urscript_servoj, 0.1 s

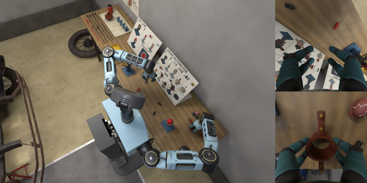R joints 104 38 -123 88 102 -66 44, 534 -211 54, 0 0 -100, 100 0 0, 58, tips 19 -37 131, 19 37 131, -19 40 131, -19 -40 131. L joints 122 74 -111 132 88 -93 8, 411 290 195, 18 16 -97, -67 75 0, 38, tips 18 27 131, 19 -27 131, -19 -27 131, -19 27 131. Torso joints 725. Base. Camera -23 -265 1219, 24 42 -87, 87 -50 0
servoj([1.8175, 0.6646, -2.1473, 1.5358, 1.7868, -1.1581, 0.7725]) # right
rq_move(122) # right
set_thumb([0.019, -0.037, 0.131]) # right
set_index([0.019, 0.037, 0.131]) # right
set_middle([-0.019, 0.040, 0.131]) # right
set_ring([-0.019, -0.040, 0.131]) # right
servoj([2.1224, 1.2846, -1.9386, 2.2980, 1.5357, -1.6240, 0.1380]) # left
rq_move(168) # left
set_thumb([0.018, 0.027, 0.131]) # left
set_index([0.019, -0.027, 0.131]) # left
set_middle([-0.019, -0.027, 0.131]) # left
set_ring([-0.019, 0.027, 0.131]) # left
set_torso([0.725])
set_base([0.000, 0.000, 0.0000])

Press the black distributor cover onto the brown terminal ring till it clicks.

servoj([1.9059, 0.6814, -2.1400, 1.5636, 1.8387, -1.2269, 0.7640]) # right
rq_move(157) # right
set_thumb([0.019, -0.022, 0.129]) # right
set_index([0.019, 0.013, 0.126]) # right
set_middle([-0.019, 0.012, 0.126]) # right
set_ring([-0.019, -0.013, 0.126]) # right
servoj([2.0682, 1.0386, -1.9044, 2.2501, 1.5830, -1.5149, 0.1262]) # left
rq_move(169) # left
set_thumb([0.018, 0.027, 0.130]) # left
set_torso([0.727])
set_base([0.000, 0.000, 0.0002])
